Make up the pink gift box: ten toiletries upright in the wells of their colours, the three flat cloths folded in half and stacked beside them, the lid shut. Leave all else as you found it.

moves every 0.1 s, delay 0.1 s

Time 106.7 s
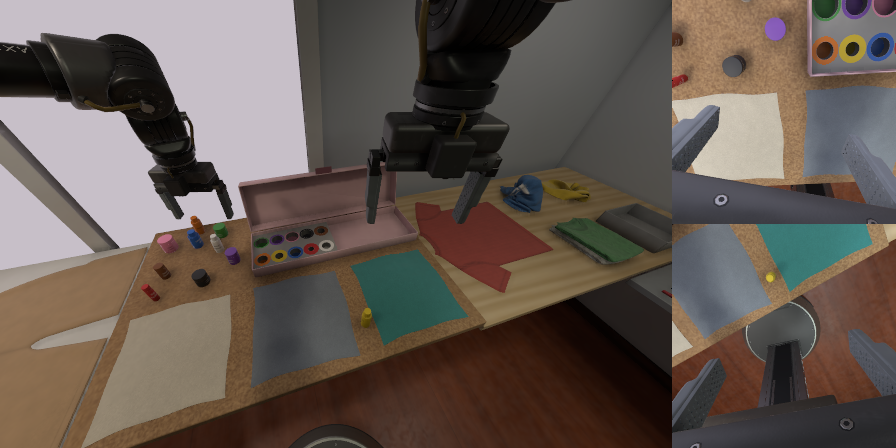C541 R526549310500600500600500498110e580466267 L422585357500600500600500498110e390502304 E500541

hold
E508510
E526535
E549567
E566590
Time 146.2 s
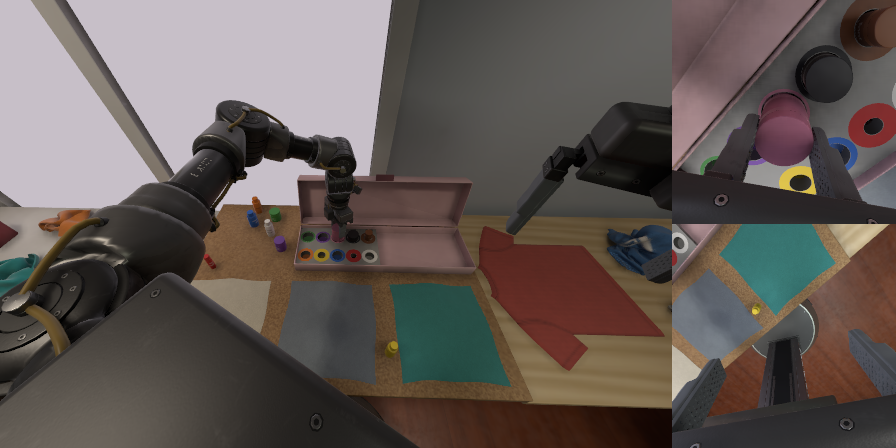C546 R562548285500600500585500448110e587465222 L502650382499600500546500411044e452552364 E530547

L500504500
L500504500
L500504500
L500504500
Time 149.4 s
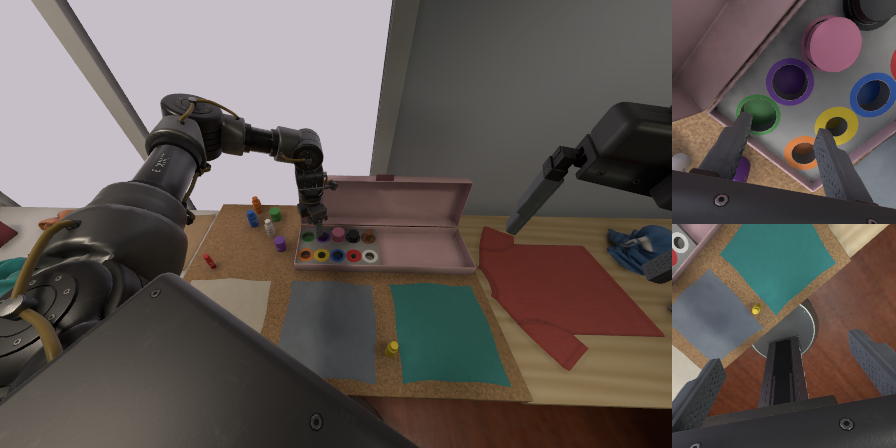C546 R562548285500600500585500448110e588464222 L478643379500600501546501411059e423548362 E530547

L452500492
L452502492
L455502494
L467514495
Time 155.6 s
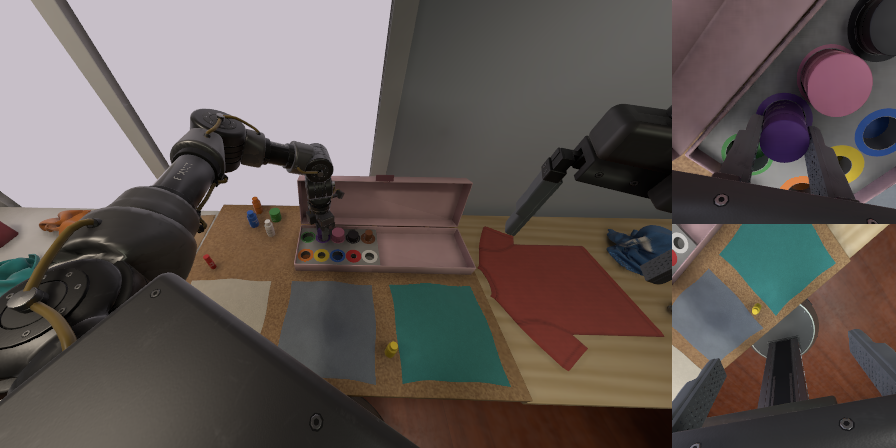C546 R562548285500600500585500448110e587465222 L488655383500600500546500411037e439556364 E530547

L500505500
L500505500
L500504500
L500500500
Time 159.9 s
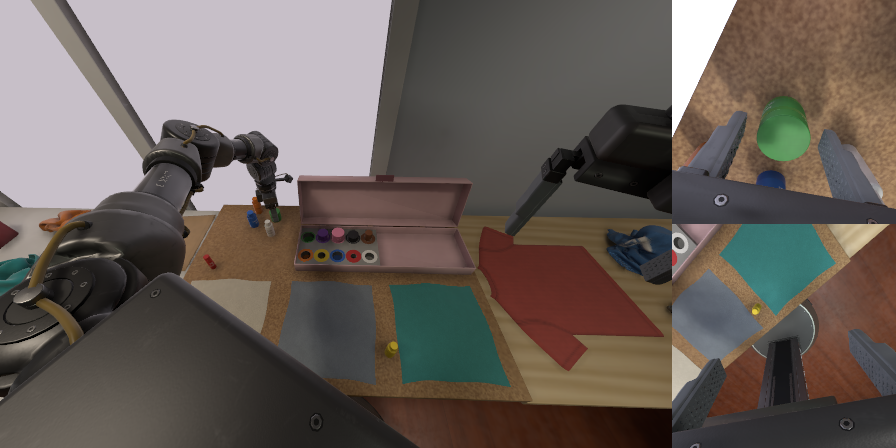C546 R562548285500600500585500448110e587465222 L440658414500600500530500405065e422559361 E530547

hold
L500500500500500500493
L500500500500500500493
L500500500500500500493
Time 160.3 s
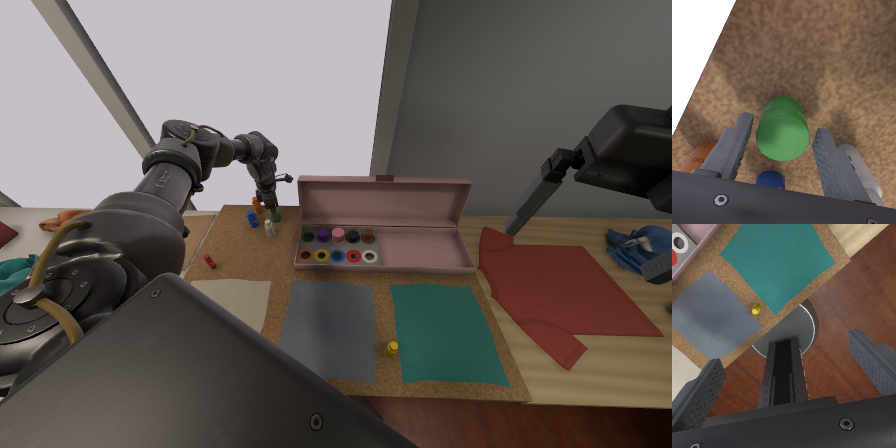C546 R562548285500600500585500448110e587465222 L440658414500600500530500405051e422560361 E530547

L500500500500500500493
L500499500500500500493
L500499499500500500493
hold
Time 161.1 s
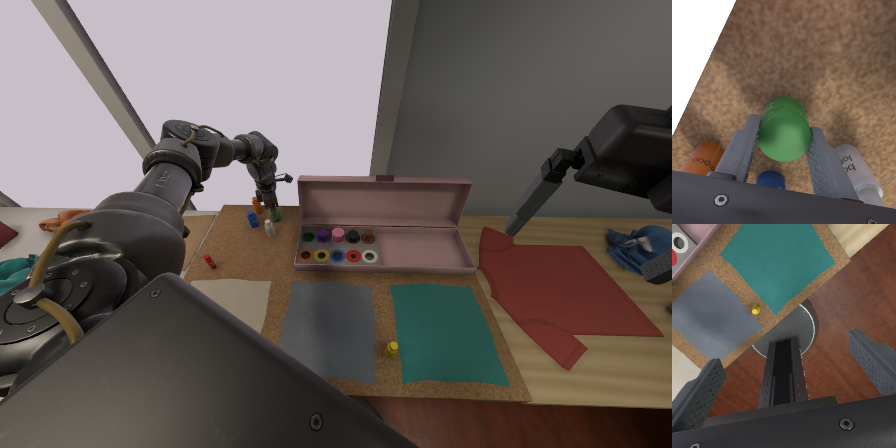C546 R562548285500600500585500448110e587465222 L440658414500600500530500405041e422560361 E530547

L500493500
L500485500e496488499
L500475499e493480499
L500467498
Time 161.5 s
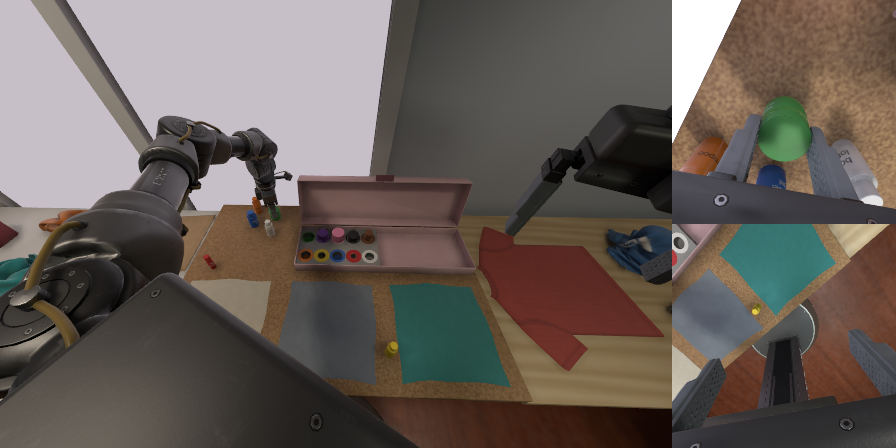C546 R562548285500600500585500448110e587465222 L440653413500600500530500405041e421555361 E530547

L500459497
L502457493
L506468478
L510483462
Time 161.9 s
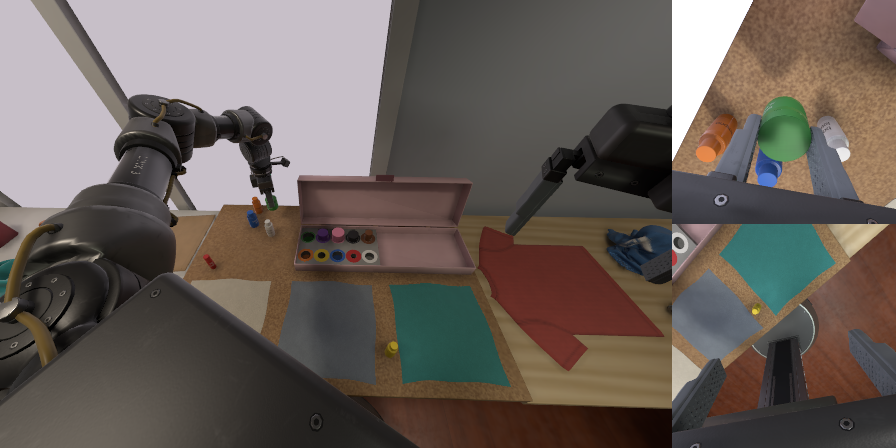C546 R562548285500600500585500448110e587465222 L440637410500600501530501405041e414546359 E530547

L513494453
L516498453
L523500456e488497494
L531500462
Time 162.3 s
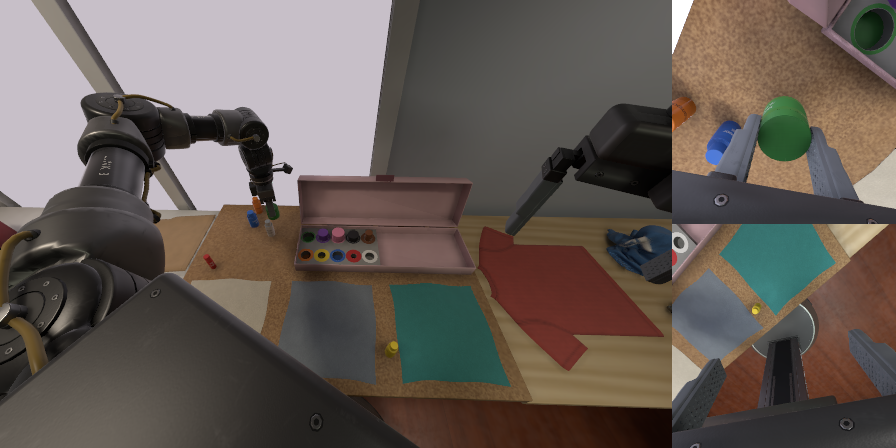C546 R562548285500600500585500448110e588465222 L447636391500600501530501405041e404544355 E530547

L540500473
L546501484
L550501494
L547503499
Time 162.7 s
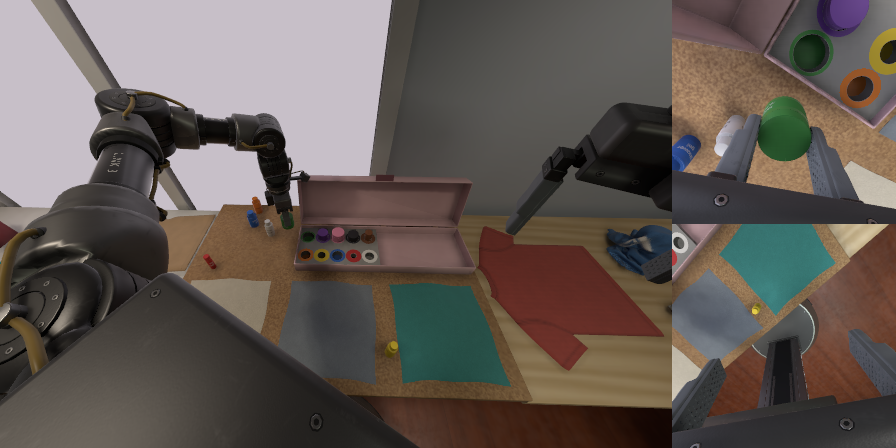C546 R562548285500600500585500448110e587465222 L464636383500600500530500405041e414544359 E530547

L536513501
L522523501e524509507
Re501500501 L510528501
L503525500
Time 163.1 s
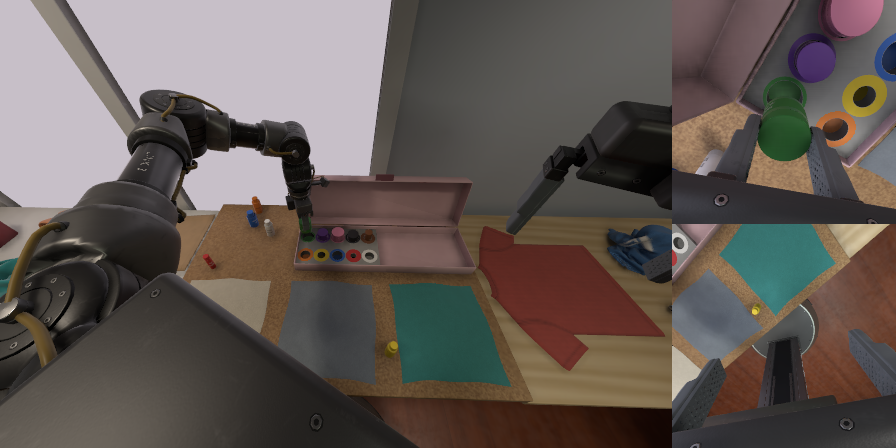C546 R562547285500600500585500448110e587465222 L474643384499600500530500405041e425546362 E530547

L500519500
L499514500
L500506500
hold
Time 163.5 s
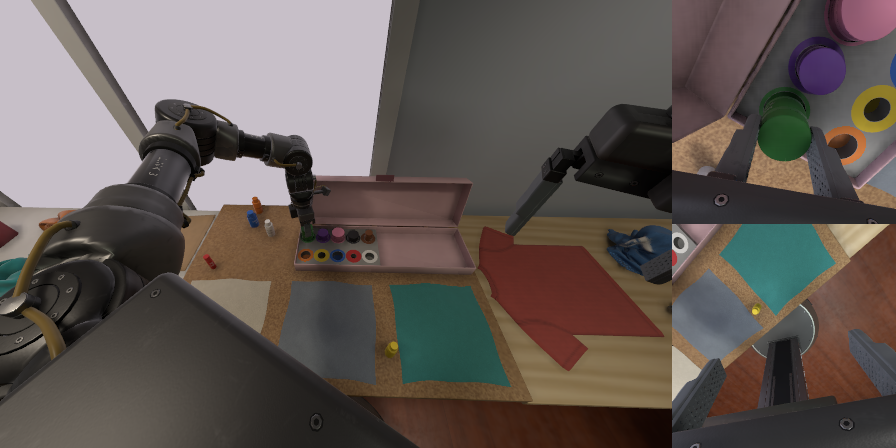C546 R562548285500600500585500448110e587465222 L474650384500600500530500405041e426551362 E530547

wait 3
L500500500
L500502500
L500504500
L500505500
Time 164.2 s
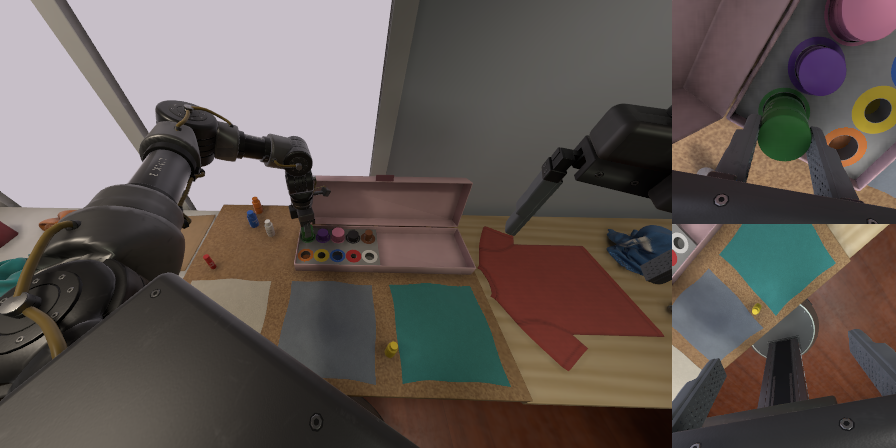C546 R562548285500600500585500448110e587465222 L474650384500600500530500405041e426551362 E530547

L500505500
L500505500
L500505500
L500505500
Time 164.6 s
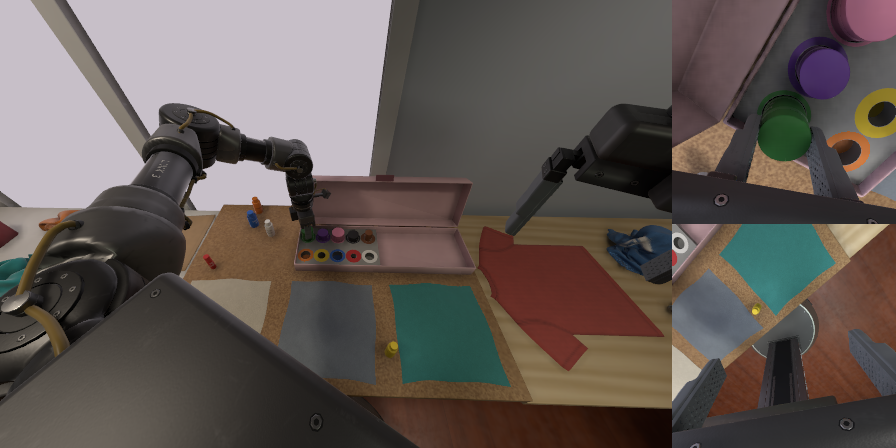C546 R562548285500600500585500448110e587465222 L475652384500600500530500405041e426553362 E530547

L500505500
L500505500
L500504500
L500504500
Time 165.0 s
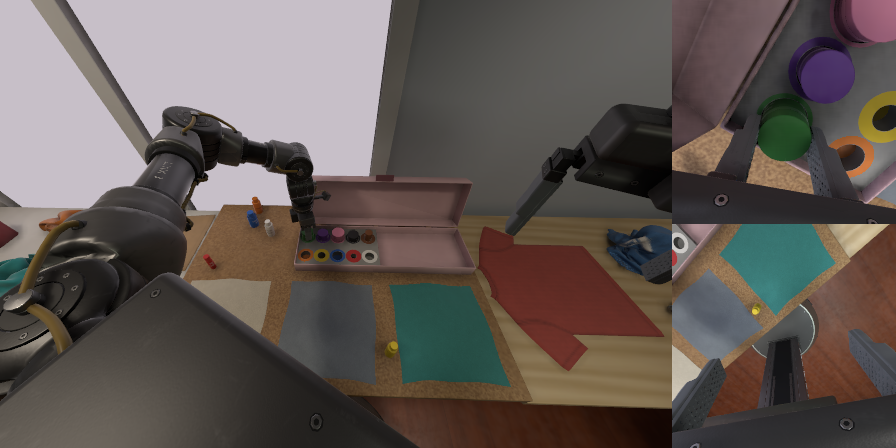C546 R562548285500600500585500448110e587465222 L474655384500600500530500405041e427554362 E530547

L500505500
L500505500
L500504499
L500502499
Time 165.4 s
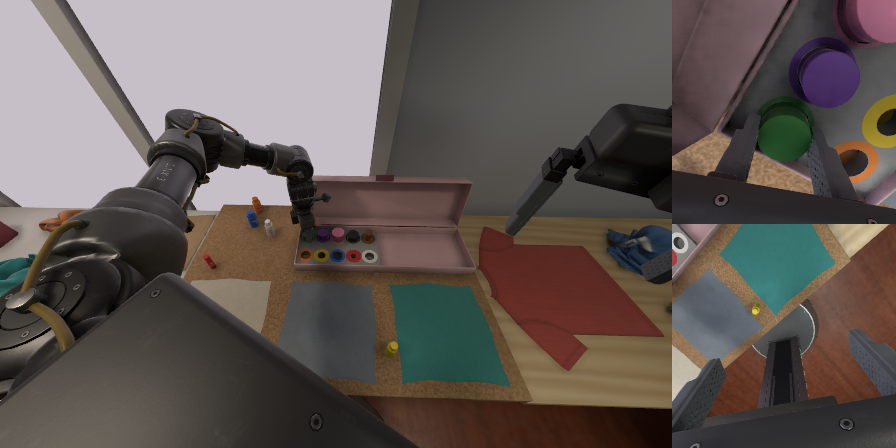C546 R562548285500600500585500448110e587465222 L475657384500600500530500405041e427555362 E530547

L500500500
L500500500
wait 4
L500500500500500500510
L500500500500500500509
hold
hold
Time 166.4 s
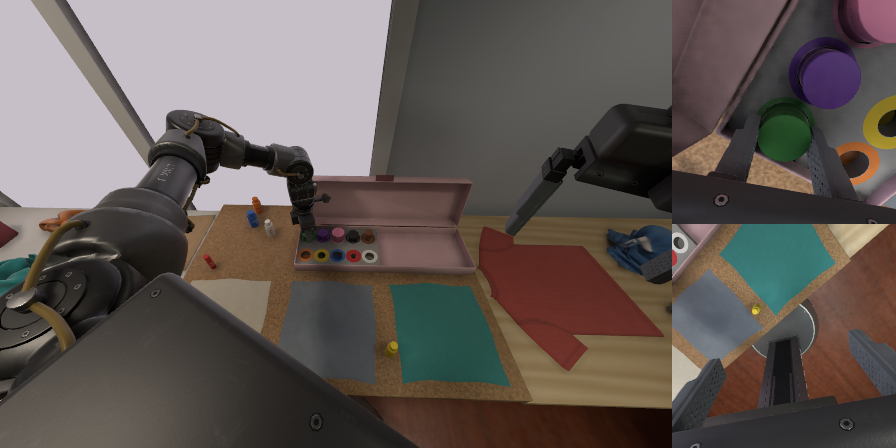C546 R562548285500600500585500448110e587465222 L475657384500600500530500405041e427555363 E530547

hold
hold
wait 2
L500493499
L500485499
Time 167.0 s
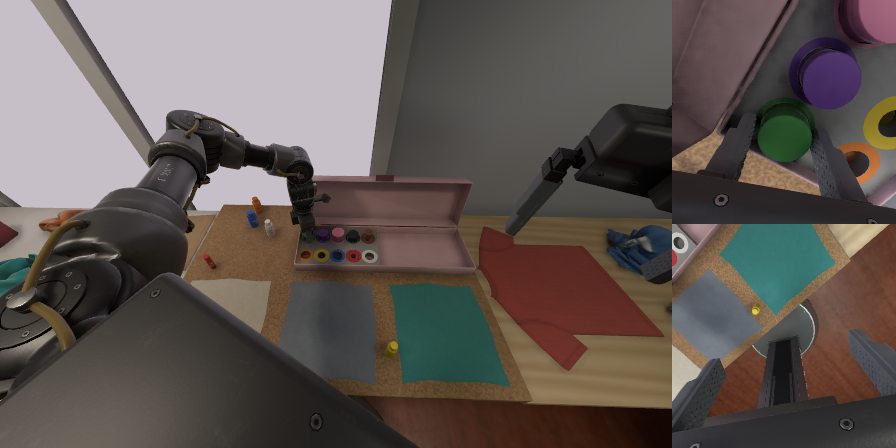C546 R562548285500600500585500448110e587465222 L474657384500600500530500405050e427555362 E530547

L500474500
L498469500
L487469500500498500500
L474474499500497500500
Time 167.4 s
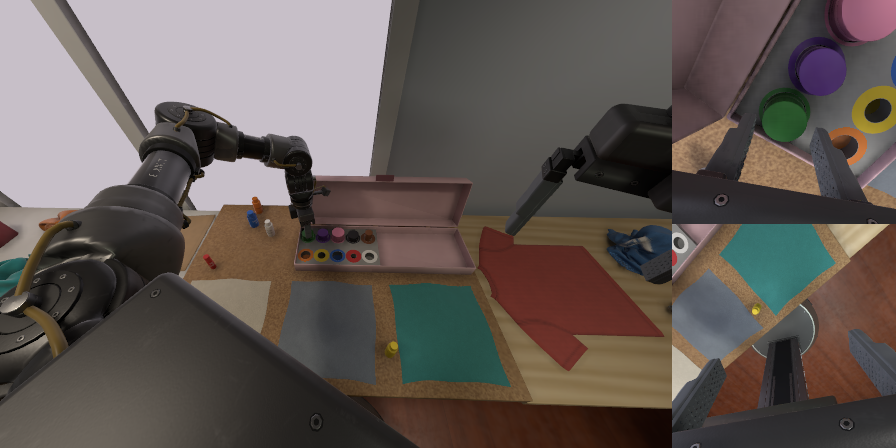C546 R562548285500600500585500448110e587465222 L474646384500600500530500405050e423549362 E530547

L461485500500495500500
L454495501499494500503
L450500507499493500500e466498486
L452501513500493500500
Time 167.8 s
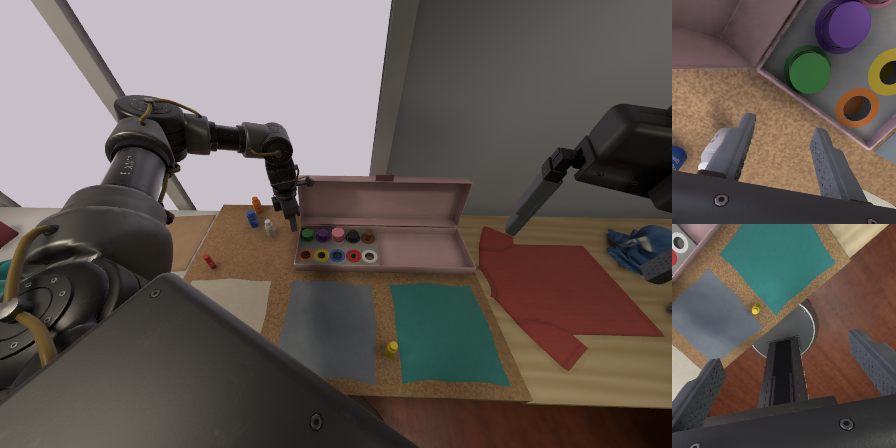C546 R562548285500600500585500448110e588465222 L458641384500600500537500407053e408547357 E530547

L456501518500493500500
L459505519500494501500
L471516515500496501500
L484527509
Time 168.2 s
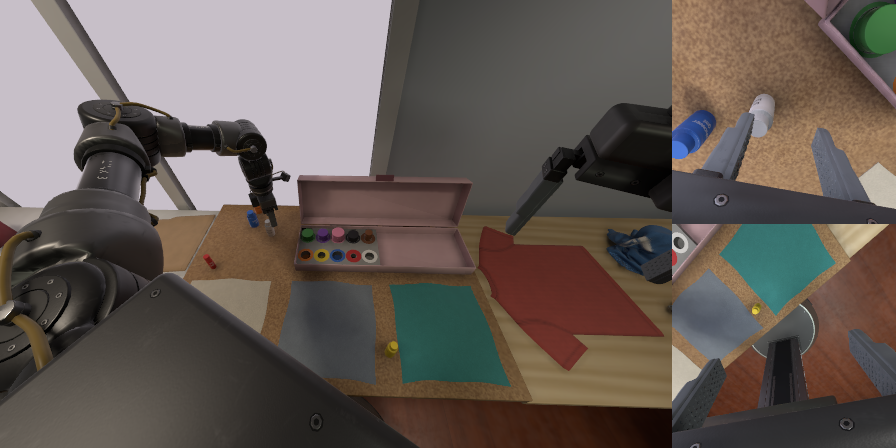C546 R562548285500600500585500448110e587465222 L441642392500600500545500411053e401548354 E530547

L495530504
L499527501
L500520499
L500514499
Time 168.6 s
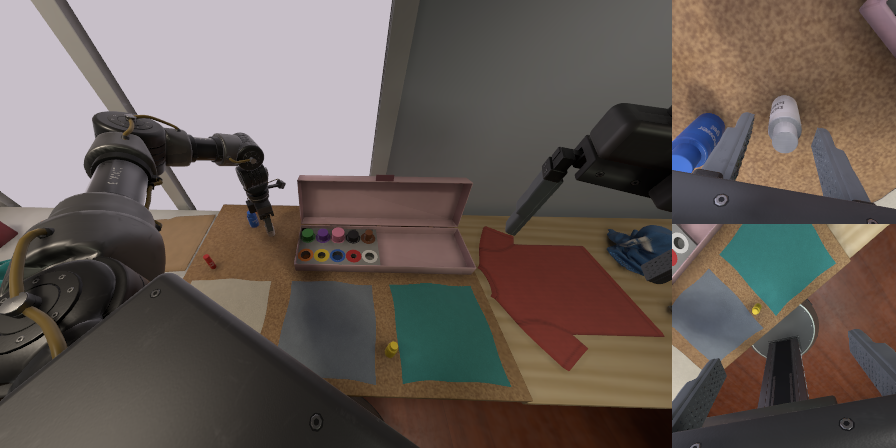C546 R562548285500600500585500448110e587465222 L438654393500600499546500411053e403554354 E530547

L500507500
hold
hold
L501500499500500500493
